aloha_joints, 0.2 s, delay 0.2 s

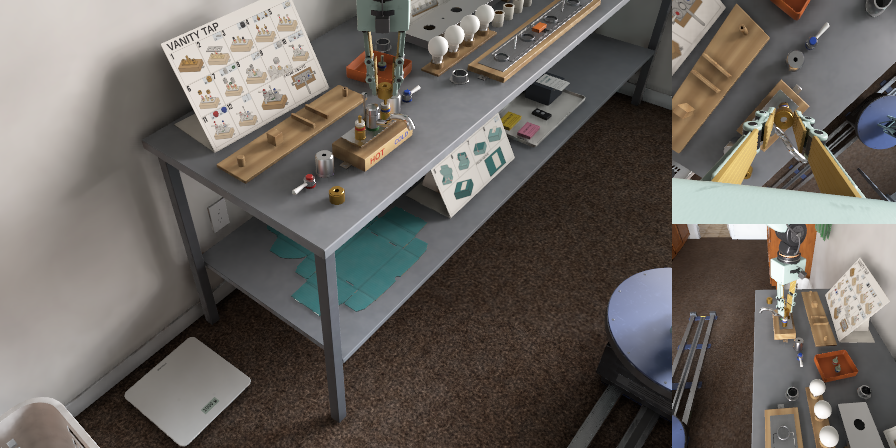R joints -26 49 81 -1 50 -98, 846 390 961, -1 -1 -100, -82 -57 1, 36. Torso joints 151. Base. Camera -37 1519 1842, 50 -52 -69, -75 -66 -5
[-0.449, 0.858, 1.417, -0.010, 0.878, -1.717, 0.20, 0.151, 0.000, 0.000, 0.000]

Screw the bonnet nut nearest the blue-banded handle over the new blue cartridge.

[-0.445, 0.871, 1.436, 0.000, 0.835, -1.725, 0.16, 0.151, 0.000, 0.000, 0.000]
